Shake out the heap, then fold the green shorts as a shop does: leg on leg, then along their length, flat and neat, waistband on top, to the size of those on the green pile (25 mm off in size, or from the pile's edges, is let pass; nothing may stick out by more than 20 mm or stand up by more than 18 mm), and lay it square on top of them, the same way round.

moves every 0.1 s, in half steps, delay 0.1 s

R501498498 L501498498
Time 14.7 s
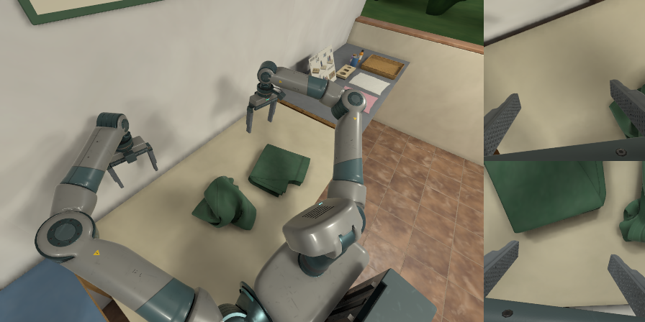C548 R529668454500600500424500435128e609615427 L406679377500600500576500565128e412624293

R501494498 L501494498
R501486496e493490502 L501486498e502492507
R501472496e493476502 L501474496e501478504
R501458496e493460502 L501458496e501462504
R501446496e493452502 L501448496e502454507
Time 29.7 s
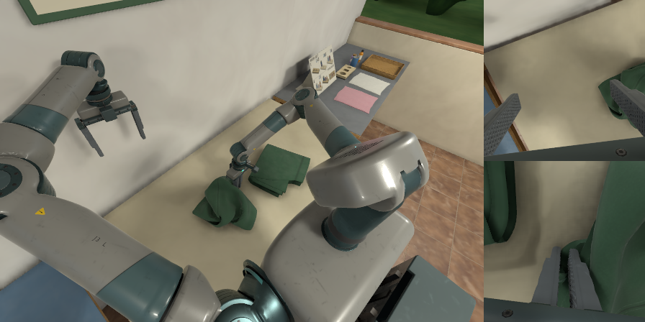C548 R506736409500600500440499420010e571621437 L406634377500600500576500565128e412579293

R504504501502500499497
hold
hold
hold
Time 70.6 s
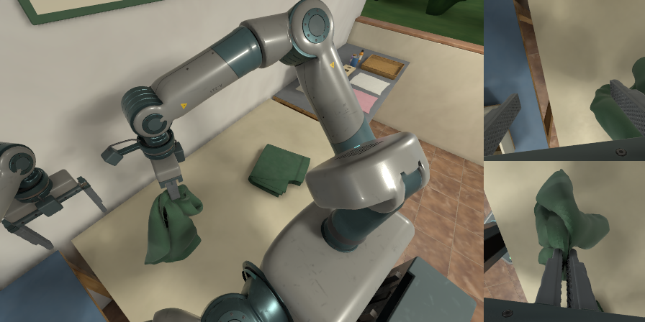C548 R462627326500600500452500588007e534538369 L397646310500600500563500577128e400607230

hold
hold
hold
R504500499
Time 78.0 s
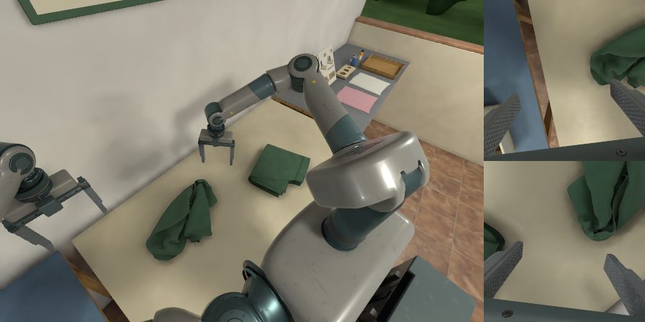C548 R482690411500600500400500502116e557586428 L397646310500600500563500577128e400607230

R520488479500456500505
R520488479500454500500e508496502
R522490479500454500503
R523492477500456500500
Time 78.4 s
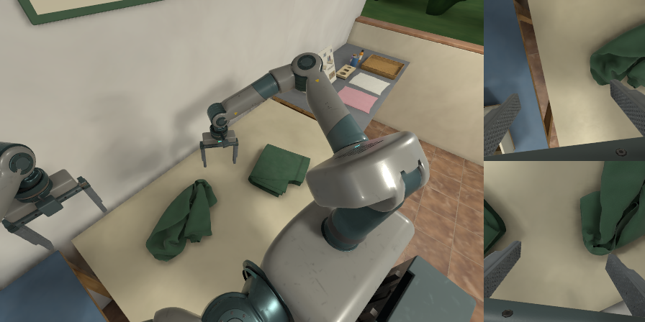C548 R485688407500600500403500474124e560586428 L397646310500600500563500577128e400607230

R523492475498456499500
R523492475498456499500
R523494475500456500504
R520496479500464500500
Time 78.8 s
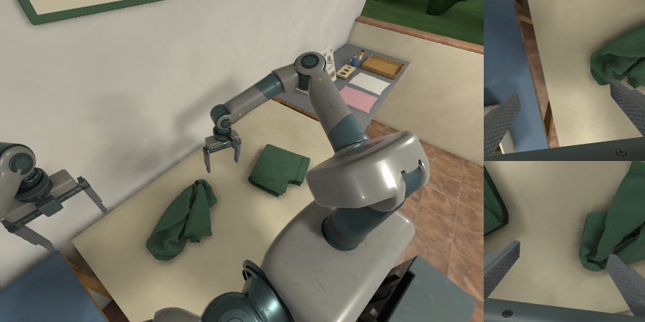C548 R488687403500600500414500448128e562585429 L397646310500600500563500577128e400607230

R517498484500472500500
R511498490500484500500
hold
hold
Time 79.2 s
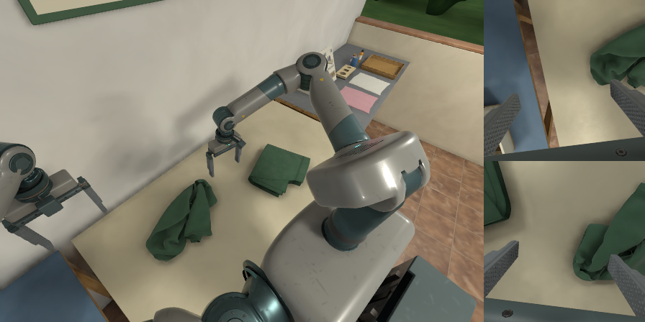C548 R491686401500600500424500435128e564585430 L397646310500600500563500577128e400607230

hold
R487500488500508500494e476494489
R469502477500518500485
R450504464500530500500
R437508458500536500490
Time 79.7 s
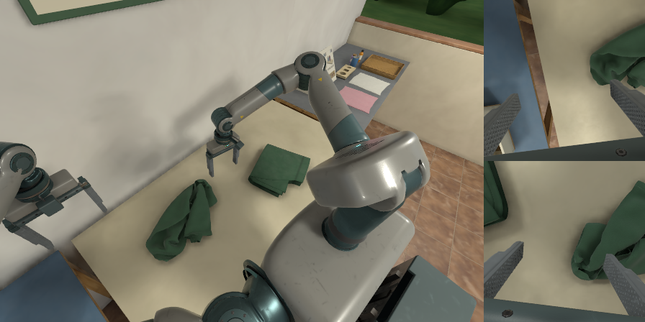C548 R488687399500600500421500438113e561584428 L397646310500600500563500577128e400607230

R431514457500540500500
R431520457500540500491
R433524457500542500500e419516462
R434528460499542502490e422520460
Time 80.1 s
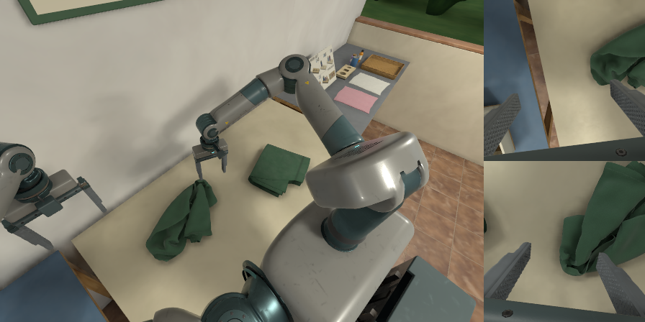C548 R476689391501600500409501459094e547586423 L397646310500600500563500577128e400607230

R434534462499542502500e422526458
R435546464499540502491
R437566466501540502500
R438580469501538502495
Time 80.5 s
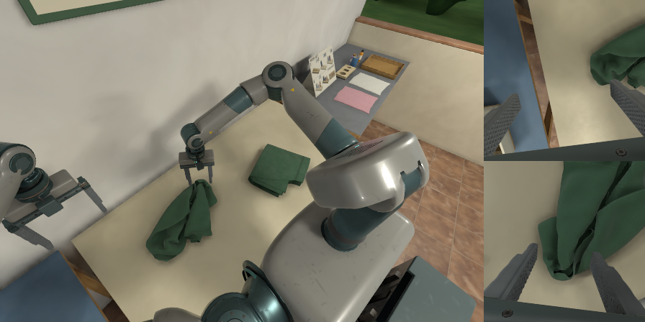C548 R464695384501600499401501484075e533590415 L397646310500600500563500577128e400607230

R449580474501532502500
R463566482499524502500
R480540490499514502500
hold
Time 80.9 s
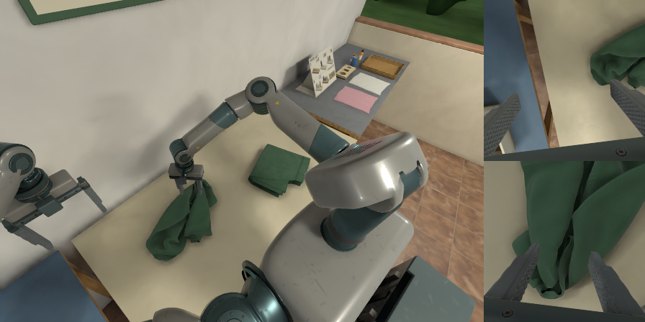C548 R454709379501600500400501504070e522600409 L397646310500600500563500577128e400607230

hold
hold
hold
R497514503502514501479
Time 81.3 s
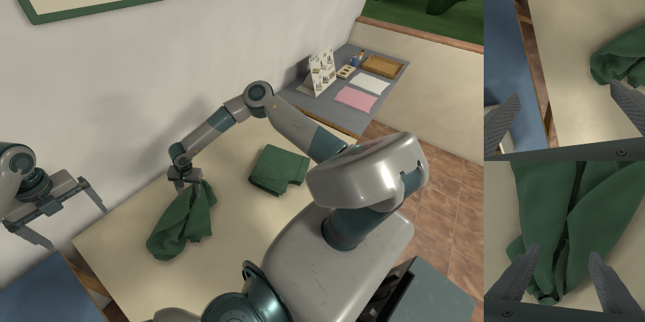C548 R453712379500600499400500507070e521602408 L397646310500600500563500577128e400607230

R494532507502526501460
R492544508502536501473
R492544508500534500500
R495530505499524502500e488520491
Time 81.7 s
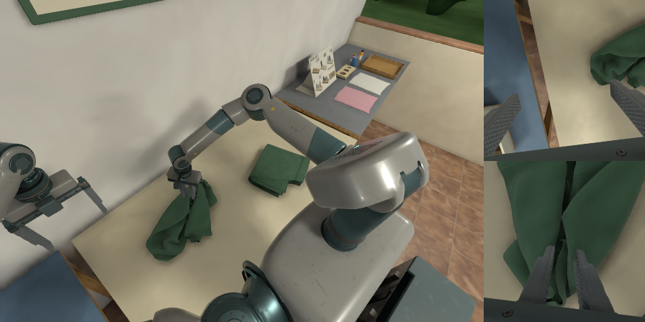C548 R451716380500600500402500520028e520605407 L397646310500600500563500577128e400607230

Re491512494
hold
hold
hold
